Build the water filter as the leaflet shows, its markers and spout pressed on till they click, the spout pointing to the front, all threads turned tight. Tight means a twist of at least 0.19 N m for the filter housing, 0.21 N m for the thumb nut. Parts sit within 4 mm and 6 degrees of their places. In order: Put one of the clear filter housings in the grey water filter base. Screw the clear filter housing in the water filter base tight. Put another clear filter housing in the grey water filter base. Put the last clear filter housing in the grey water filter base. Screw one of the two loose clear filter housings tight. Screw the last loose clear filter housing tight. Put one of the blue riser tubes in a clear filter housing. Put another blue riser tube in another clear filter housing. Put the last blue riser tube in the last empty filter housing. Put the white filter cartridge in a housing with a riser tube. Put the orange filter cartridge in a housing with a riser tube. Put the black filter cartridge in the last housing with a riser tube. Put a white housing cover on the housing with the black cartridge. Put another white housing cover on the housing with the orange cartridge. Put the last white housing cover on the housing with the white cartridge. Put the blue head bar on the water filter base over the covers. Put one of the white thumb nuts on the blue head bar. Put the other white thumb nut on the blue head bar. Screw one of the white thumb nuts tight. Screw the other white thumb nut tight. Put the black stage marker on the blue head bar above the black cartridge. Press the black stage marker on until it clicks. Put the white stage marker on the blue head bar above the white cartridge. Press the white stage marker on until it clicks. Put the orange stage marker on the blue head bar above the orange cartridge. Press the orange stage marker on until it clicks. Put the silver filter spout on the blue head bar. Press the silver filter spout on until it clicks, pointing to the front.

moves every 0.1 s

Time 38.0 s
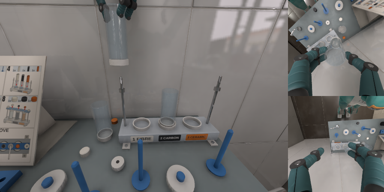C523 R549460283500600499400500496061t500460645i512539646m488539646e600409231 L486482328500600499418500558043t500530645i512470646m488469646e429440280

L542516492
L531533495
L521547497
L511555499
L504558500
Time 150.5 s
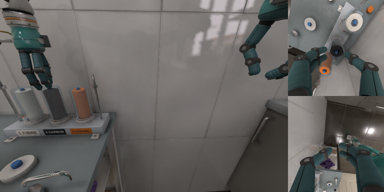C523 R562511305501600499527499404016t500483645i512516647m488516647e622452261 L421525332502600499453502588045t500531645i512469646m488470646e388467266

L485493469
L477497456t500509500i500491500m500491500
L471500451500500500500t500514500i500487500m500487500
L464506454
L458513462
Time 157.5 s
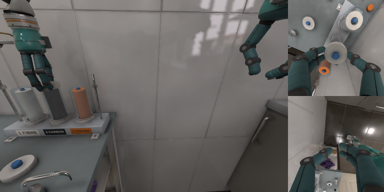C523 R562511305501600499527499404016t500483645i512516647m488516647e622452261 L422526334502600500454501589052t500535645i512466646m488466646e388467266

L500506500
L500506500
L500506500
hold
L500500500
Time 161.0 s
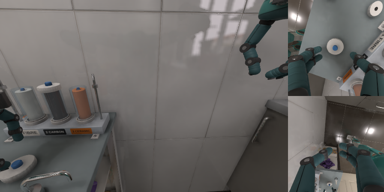C523 R562511305501600499527499404016t500483645i512516647m488516647e622452261 L422555294501600500453501588072t500545645i512456646m488456646e370473244

L500511500
hold
L500500500
hold
L500502500
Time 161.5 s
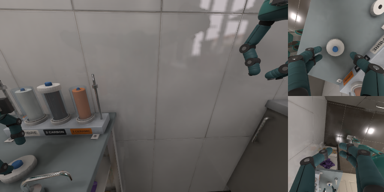C523 R562511305501600499527499404016t500483645i512516647m488516647e622452261 L422557294501600500453501588072t500545645i512456646m488456646e371475245

L500510499499500501500
L501519499
L501523499
L500521500
L500512500
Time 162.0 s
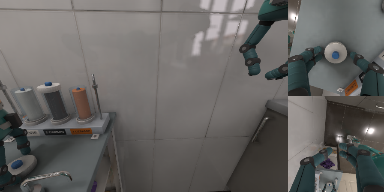C523 R562511305501600499527499404016t500483645i512516647m488516647e622452261 L423567293500600499453501588072t500545645i512456646m488456646e372480246

hold
L500500500
Lt500494500i500505500m500505500
Lt500487500i500512500m500512500
Li500512500m500512500
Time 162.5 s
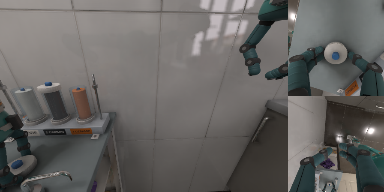C523 R562511305501600499527499404016t500483645i512516647m488516647e622452261 L423567293500600499453501588058t500538645i512462646m488463646e372480246

Lt500497500i500502500m500502500
Lt500495500i500503500m500504500
Lt500492498i500505499m500506499
hold
Lt500491498i500508499m500508499
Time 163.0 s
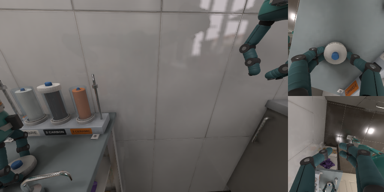C523 R562511305501600499527499404016t500483645i512516647m488516647e622452261 L423567293500600499453501588053t500535645i512465646m488465646e372480246

hold
hold
L500490500
L500478500
L501463501
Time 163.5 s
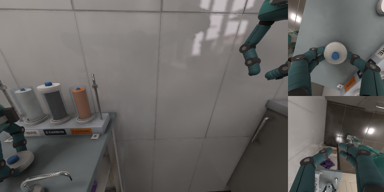C523 R562511305501600499527499404016t500483645i512516647m488516647e622452261 L423561293500600499453501588052t500535645i512465646m488465646e371478246

L503451503
L506446510
L510448518
L515452527e514484522
L518456534
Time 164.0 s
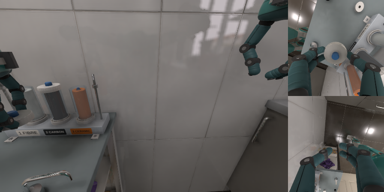C523 R562511305502600499527499404016t500483645i512516647m488516647e622452261 L428533303500600499454501589052t500535645i512465646m488465646e374467249

L521458537
L522461538
L522469539
L521480539
L520496538
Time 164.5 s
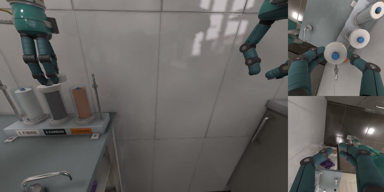C523 R562511305502600499527499404016t500483645i512516647m488516647e622452261 L439517324500600499453501589052t500535645i512465646m488465646e389463267

L518509534
L514514526
L510512518
L505507509
hold
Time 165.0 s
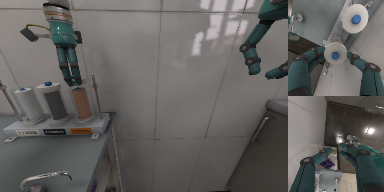C523 R562511305501600499527499404016t500483645i512516647m488516647e622452261 L445522334500600499454501589052t500535645i512465646m488465646e400467275

hold
hold
L500502500501500500500
L500504500502500500500
L499505501502500500500
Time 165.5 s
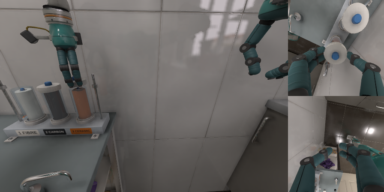C523 R562511305501600499527499404016t500483645i512516647m488516647e622452261 L445524334500600501454499589052t500535645i512465646m488465646e399467275

L499505501502500500500
L500505500
L500506500501500500500
L500506500
L500506500
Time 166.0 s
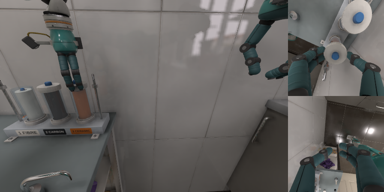C523 R562511305501600499527499404016t500483645i512516647m488516647e622452261 L445527335500600503454498589052t500535645i512465646m488465646e398468274

L500506500
L500506500
L500505500
L500500500
hold
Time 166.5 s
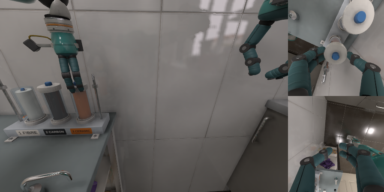C523 R562511305501600499527499404016t500483645i512516647m488516647e622452261 L445528335500600502454498589052t500535645i512466646m488466646e398469275

hold
hold
hold
hold
Lt500492499
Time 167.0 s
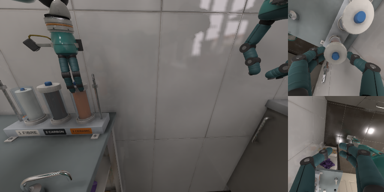C523 R562511305501600499527499404016t500483645i512516647m488516647e622452261 L445528335500600503454498589052t500535645i512466646m488466646e398469274

Lt500496500i500503500m500503500
Lt500501500i500499500m500499500
Lt500501500i500498500m500498500
Lt500503500i500497500m500497500
Lt500504500i500496500m500496500
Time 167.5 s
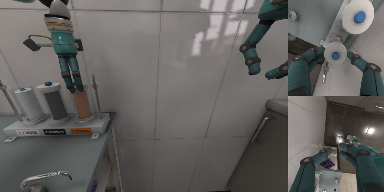C523 R562511305501600499527499404016t500483645i512516647m488516647e622452261 L445528335500600503454498589057t500537645i512463646m488463646e398469274

hold
hold
hold
L500494500t500501500
L500486500
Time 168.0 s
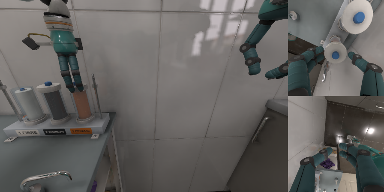C523 R562511305501600499527499404016t500483645i512516647m488516647e622452261 L445526335500600503454498589063t500541645i512461646m488461646e398469274

L496481494500499500500t500505500i500495500m500495500
L491483484499497500500
L485487470499495500500m500496500
L477492457499493500500
L470499453499492500500
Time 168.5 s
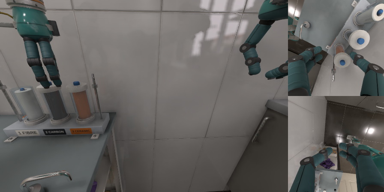C523 R562511305501600499527499404016t500483645i512516647m488516647e622452261 L437519320500600502446498584071t500545645i512456646m488456646e388464266

L464505455499491500500
L457512462499490500500
L453518473499490500500
L450523482498490500500
L447526488498490500500
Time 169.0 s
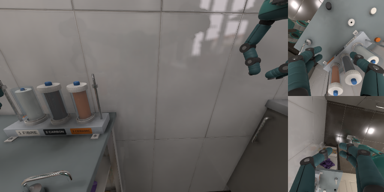C523 R562511305501600499527499404016t500483645i512516647m488516647e622452261 L412528304499600500432499573072t500545645i512456646m488456646e371463244

L446526490499490500500
L446525488500491500500
L447523486500492500500
L446521484500492500500
L448519483500492500500
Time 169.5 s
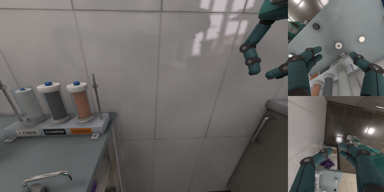C523 R562511305501600499527499404016t500483645i512516647m488516647e622452261 L383540297500600500420500561072t500545645i512456646m488456646e365462228

L450518483500492500500
L458515485500494500500
L471510489500496500500
L484505494
L494502498500499500500
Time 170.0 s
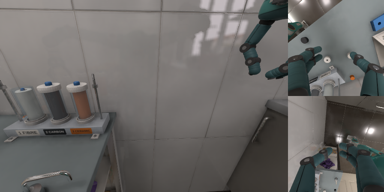C523 R562511305501600499527499404016t500483645i512516647m488516647e622452261 L366546291500600499416501554072t500545645i512456646m488456646e363461221

hold
hold
hold
B499502500
B498506500
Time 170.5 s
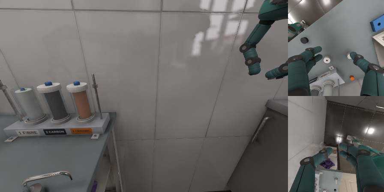C523 R562511305501600499527499404016t500483645i512516647m488516647e622452261 L366546291500600499415501553072t500545645i512456646m488456646e363461221

B497513500
B495520500
L498501500 B493525500
B491529500
B490532500
